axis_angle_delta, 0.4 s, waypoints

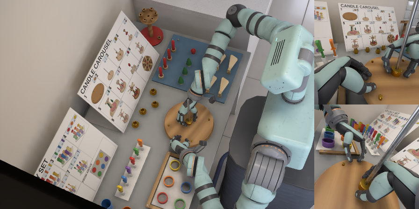R 360 -8 837, -26 25 -93, 72 69 -2, 30, tips 13 17 104, 18 60 106, 4 60 104. L 360 77 839, 1 -69 -72, -100 0 -1, 16, tips 13 -25 105, 18 -54 105, 4 -54 105. Base. Camera 105 699 2453, 23 -41 -89, -93 -35 -8

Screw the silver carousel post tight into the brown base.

right position: 0.5 -0.1 0.0; rotation: 0.00 0.00 1.00 25.9; gripper: 3.1; thumb: 0.0 0.0 0.0; middle: 0.0 0.4 0.2
left position: 0.0 0.1 -0.4; rotation: -0.05 0.99 -0.09 0.5; gripper: 1.8; thumb: 0.0 0.0 0.0; index: 0.0 0.1 0.0; middle: -0.1 -0.3 0.2
base: 0.0 0.0 0.0
